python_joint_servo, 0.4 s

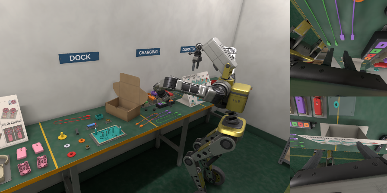R joints -14 130 29 98 -50 94 -156, 381 -342 1111, 0 0 -100, 0 -100 0, 110. L joints 106 34 -126 90 -34 63 82, 413 94 866, -36 -47 -80, 79 -61 0, 31. Torso joints 344. Base. Camera -134 1325 1507, 50 -77 -40, -83 -56 5
right.servo_j([-0.239, 2.263, 0.508, 1.702, -0.879, 1.645, -2.720])
right.gripper.move(0.110)
left.servo_j([1.848, 0.587, -2.200, 1.563, -0.595, 1.098, 1.428])
left.gripper.move(0.031)
torso.move(0.344)
base.move(0.000, 0.000, 0.000)

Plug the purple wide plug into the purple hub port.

right.servo_j([-0.239, 2.262, 0.507, 1.702, -0.880, 1.645, -2.721])
left.servo_j([1.810, 0.720, -2.209, 1.711, -0.638, 0.831, 1.665])
